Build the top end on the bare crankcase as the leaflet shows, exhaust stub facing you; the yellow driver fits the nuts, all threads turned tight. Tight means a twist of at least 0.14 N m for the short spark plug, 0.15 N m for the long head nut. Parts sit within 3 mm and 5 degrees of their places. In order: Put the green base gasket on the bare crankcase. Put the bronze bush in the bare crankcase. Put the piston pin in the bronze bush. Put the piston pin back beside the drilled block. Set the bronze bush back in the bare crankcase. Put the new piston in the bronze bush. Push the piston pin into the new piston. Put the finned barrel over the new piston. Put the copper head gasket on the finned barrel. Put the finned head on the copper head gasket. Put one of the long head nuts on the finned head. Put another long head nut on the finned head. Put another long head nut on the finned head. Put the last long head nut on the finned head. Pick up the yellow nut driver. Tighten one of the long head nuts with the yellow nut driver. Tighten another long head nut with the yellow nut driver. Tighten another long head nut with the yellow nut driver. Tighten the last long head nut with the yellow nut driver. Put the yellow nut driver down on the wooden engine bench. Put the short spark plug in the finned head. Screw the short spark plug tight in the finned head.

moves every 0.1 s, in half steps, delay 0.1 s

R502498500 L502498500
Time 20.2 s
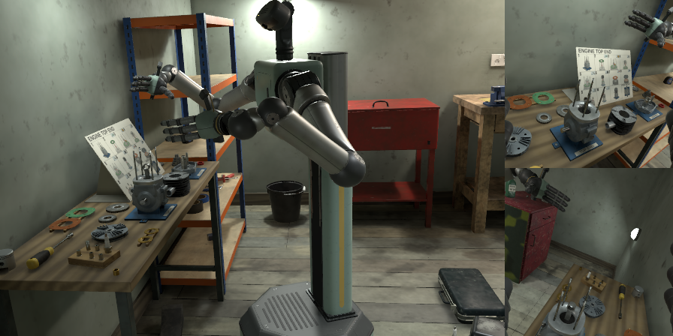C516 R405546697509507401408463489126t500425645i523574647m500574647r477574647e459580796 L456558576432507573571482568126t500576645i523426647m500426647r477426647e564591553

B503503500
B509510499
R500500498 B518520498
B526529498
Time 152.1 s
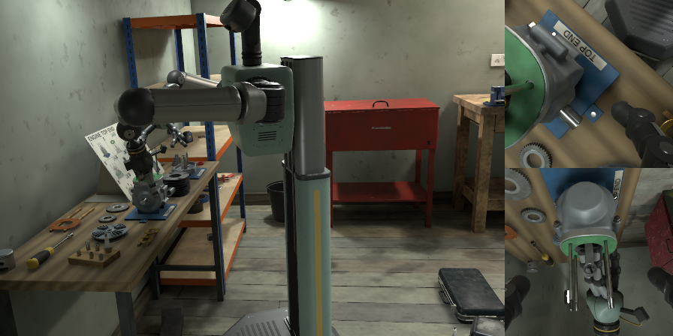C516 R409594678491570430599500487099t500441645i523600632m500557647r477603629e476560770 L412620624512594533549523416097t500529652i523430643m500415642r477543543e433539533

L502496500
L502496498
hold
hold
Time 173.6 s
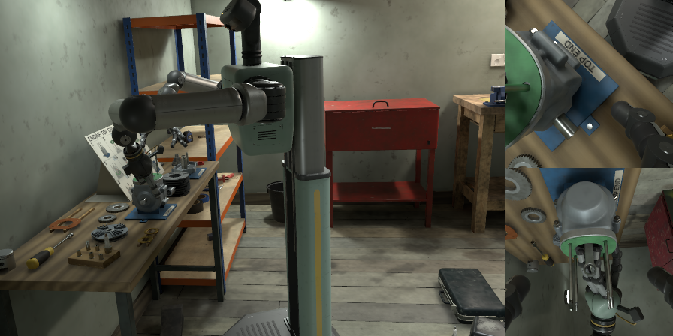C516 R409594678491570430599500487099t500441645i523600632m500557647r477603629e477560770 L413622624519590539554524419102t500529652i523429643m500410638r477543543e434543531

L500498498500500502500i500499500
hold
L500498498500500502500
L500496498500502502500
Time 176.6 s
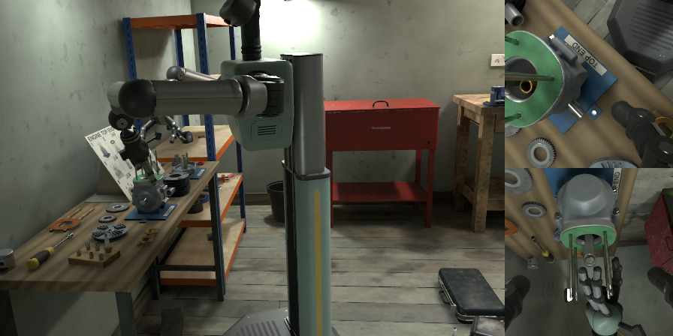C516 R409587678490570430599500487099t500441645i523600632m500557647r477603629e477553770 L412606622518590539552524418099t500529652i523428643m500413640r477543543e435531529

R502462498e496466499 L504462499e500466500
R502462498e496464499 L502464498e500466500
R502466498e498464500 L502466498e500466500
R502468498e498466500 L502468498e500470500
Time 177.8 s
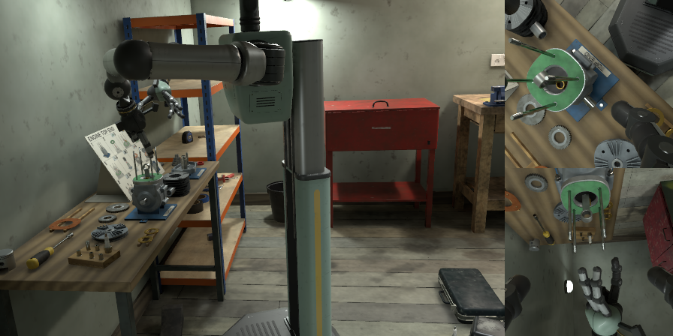C516 R409565678490570430599500487099t500441645i523600632m500557647r477603629e476532771 L412584622518590539552524418099t500529652i523428643m500413640r477543543e435509529

R502472498e498468500 L502472498e498472502
R502482498e500472498 L502482498e498476502
Le498488502
hold
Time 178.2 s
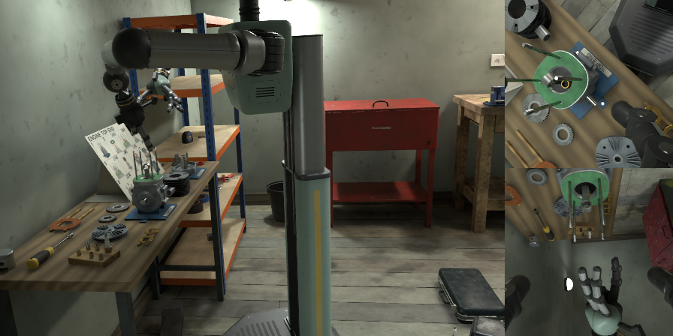C516 R409561678491570429599500487099t500441645i523600632m500557647r477603629e477527770 L412580622518590539552524418099t500529652i523428643m500413640r477543543e435504529

hold
hold
hold
Lt500502500i500498500m500501500r500501503
Lt500514501i500493498m500504502r500503549
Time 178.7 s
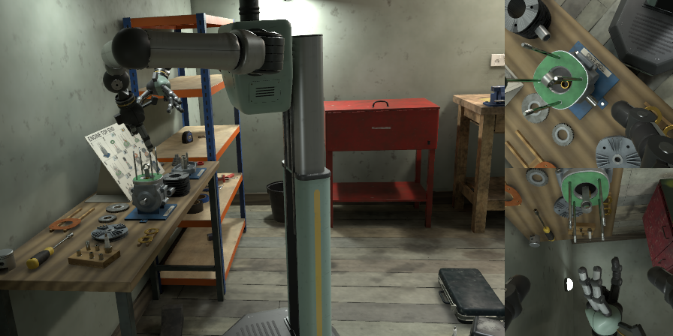C516 R409561678491570430599500487099t500441645i523600632m500557647r477603629e477527770 L412580622518590539552524418099t500529652i523427643m500413640r477544544e435504529

Lt500531498i500480493m500508504r500472593
Lt500540494i500477490m500511505r500412601
Lt500535493i500478488m500510505r500351545
Lt500523494
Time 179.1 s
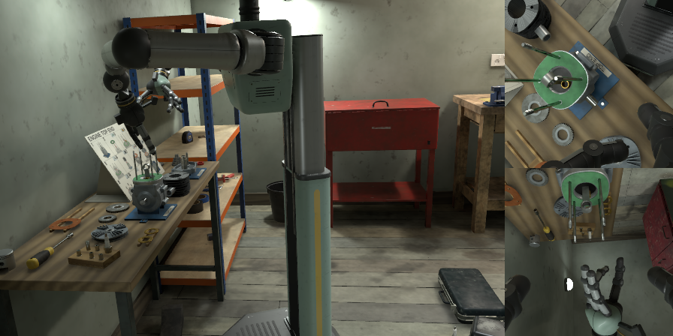C516 R409561679491570430599500487099t500441645i523600632m500557647r477603629e477527770 L412580622518590539552524418124t500564649i523404634m500423645r477474654e435504529

hold
Lt500504498
Lr500491492
Rt500505502i500501500m500498501r500496504 Lr500495496
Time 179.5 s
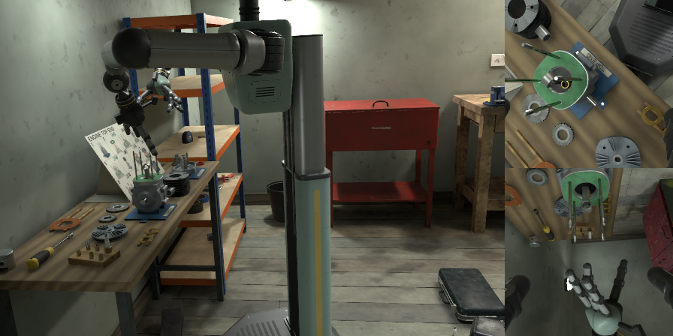C516 R409561679491570430599500487099t500441645i523600632m500557647r477603629e477527770 L412580622518590539552524418126t500575646i523398629m500426647r477401632e435504529

Rt500529507i500486511m500489505r500482514
Rt500554506i500447525m500470509r500442527
Rt500575495i500421523m500459507r500420524
Rt500577479i500426513m500464504r500427512
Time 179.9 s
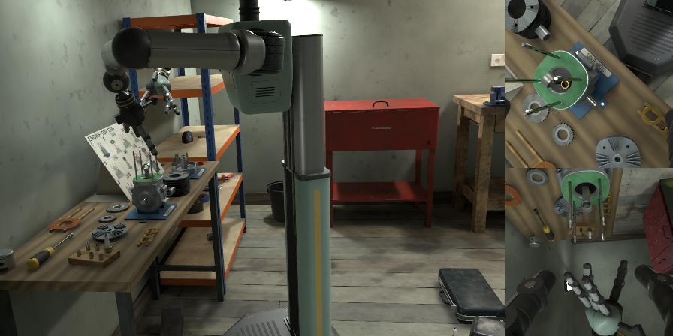C516 R409561678491570430599500487035t500482653i523558654m500535656r477556654e477527770 L412580622518590539552524418126t500576645i523398629m500426647r477397629e435504529

Ri500454502m500480500r500454501
Rt500534480i500479498m500493500
Rt500517489i500482496m500484498r500482496
Rt500510491i500443460m500434468r500443459
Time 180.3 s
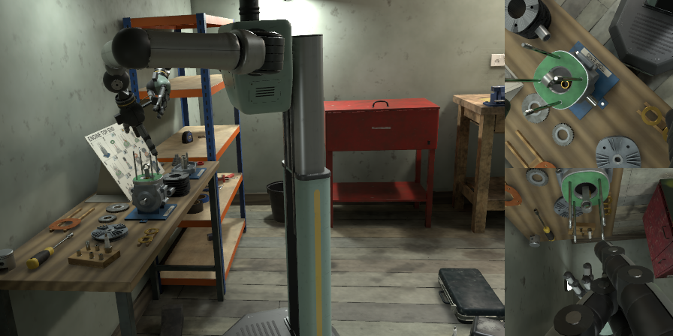C516 R409561679491570430599500487000t500521643i523510656m500531658r477509655e477527770 L412580622518590539552524418126t500576645i523398629m500426647r477397629e435504529

Rt500497494i500441401m500419405r500442398
Rt500491492i500491374m500457367r500494371
Rt500493488i500533403m500473367r500536402
Rt500502487m500480369
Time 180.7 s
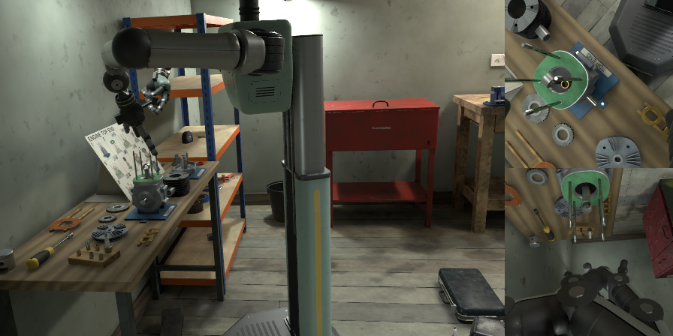C516 R409561679491570430599500487000t500497644i523460544m500505651r477460541e477527770 L412580622518590539552524418126t500576645i523398629m500426647r477397629e435504529

Rt500504492i500532478m500488372
Rt500506494m500494374
Rt500508494
Rt500494499m500466405
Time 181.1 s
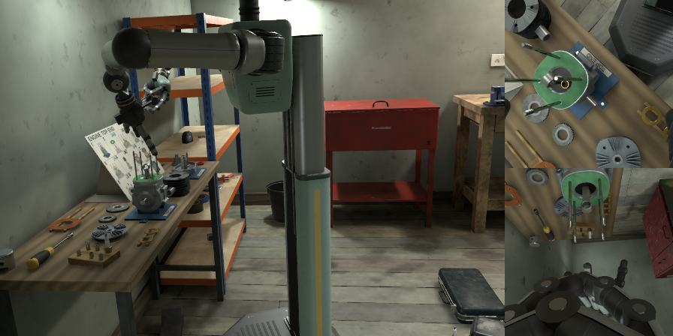C516 R409561678491570430599500487000t500485640i523460542m500494646r477460539e477527770 L412580622518590539552524418126t500576645i523398629m500426647r477397629e435504529

Rt500495499m500467460
Rt500493501m500505502
Rt500493501m500505503
Rt500494501m500505502
